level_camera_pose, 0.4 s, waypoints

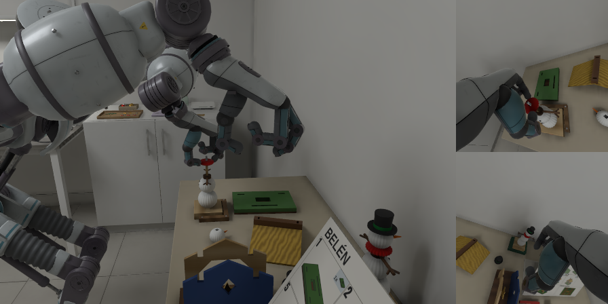R 49 199 552, 0 100 0, 98 0 -21, 30, tips 24 23 135, 24 93 136, 8 54 93. L -67 363 935, 2 100 1, -82 2 -57, 21, tips 24 -29 133, 25 -86 135, 9 -54 89. Base. Camera 522, 0 33 94, 100 1 0
R512550388500600500598500479030t500500500i500500500m500500500 L483591484502600501418502443021t500500500i500500500m500500500 B500500500

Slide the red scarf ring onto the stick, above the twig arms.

R512550388500600500598500479031 L483600484502600501418502443019t501499500i500501500
